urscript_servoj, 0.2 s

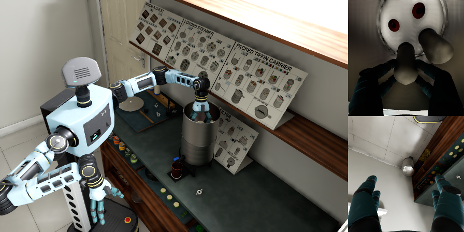R joints 58 90 -40 137 -89 91 136, 383 -309 332, 29 0 -96, 0 100 0, 112, tips 18 -67 131, 19 66 131, -19 66 131, -19 -66 131. L joints 104 61 -89 85 -75 88 60, 544 303 370, 18 -27 -95, 83 56 0, 31, tips 19 23 130, 19 -24 131, -19 -24 130, -19 24 130. Torso joints 813. Base. Camera 850 -799 1317, -30 72 -62, 91 42 5
servoj([1.0144, 1.5687, -0.6919, 2.3828, -1.5576, 1.5905, 2.3794]) # right
rq_move(0) # right
set_thumb([0.018, -0.067, 0.131]) # right
set_index([0.019, 0.066, 0.131]) # right
set_middle([-0.019, 0.066, 0.131]) # right
set_ring([-0.019, -0.066, 0.131]) # right
servoj([1.8233, 1.0600, -1.5508, 1.4851, -1.3027, 1.5352, 1.0506]) # left
rq_move(184) # left
set_thumb([0.019, 0.023, 0.130]) # left
set_index([0.019, -0.024, 0.131]) # left
set_middle([-0.019, -0.024, 0.130]) # left
set_ring([-0.019, 0.024, 0.130]) # left
set_torso([0.813])
set_base([0.000, 0.000, 0.0000])

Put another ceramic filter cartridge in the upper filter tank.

servoj([1.0142, 1.5701, -0.6921, 2.3832, -1.5573, 1.5894, 2.3791]) # right
set_index([0.019, 0.067, 0.131]) # right
set_middle([-0.019, 0.065, 0.131]) # right
servoj([1.8129, 1.0660, -1.5533, 1.4928, -1.3067, 1.5232, 1.0486]) # left
rq_move(217) # left
set_thumb([0.018, 0.009, 0.126]) # left
set_index([0.020, -0.001, 0.122]) # left
set_middle([-0.018, -0.001, 0.121]) # left
set_ring([-0.018, 0.001, 0.122]) # left
set_base([0.000, 0.000, -0.0004])
